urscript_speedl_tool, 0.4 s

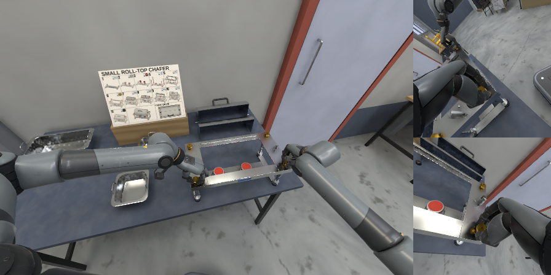R 355 590 428, -1 100 2, 10 -2 99, 16, tips 15 30 123, 25 62 124, 6 63 124, -14 42 57. L -45 589 339, 0 100 1, -100 0 -1, 12, tips 22 -34 122, 25 -60 123, 6 -65 124, -14 -43 56. Base. Camera 777, 0 71 70, 100 0 0

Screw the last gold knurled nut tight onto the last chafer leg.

speedl(in_tool([0.001, 0.000, 0.016, 0.00, 0.00, 0.00]), a=5) # right
rq_move(254) # right
set_thumb([-0.001, -0.002, 0.004]) # right
set_index([0.000, -0.003, 0.000]) # right
set_middle([0.000, 0.003, 0.004]) # right
set_ring([0.000, 0.000, 0.000]) # right
speedl(in_tool([0.000, 0.000, 0.000, 0.00, 0.00, 0.00]), a=5) # left
rq_move(255) # left
set_thumb([0.000, 0.000, 0.000]) # left
set_index([0.000, 0.000, 0.000]) # left
set_middle([0.000, 0.000, 0.000]) # left
set_ring([0.000, 0.000, 0.000]) # left
set_base([0.000, 0.000, 0.000])
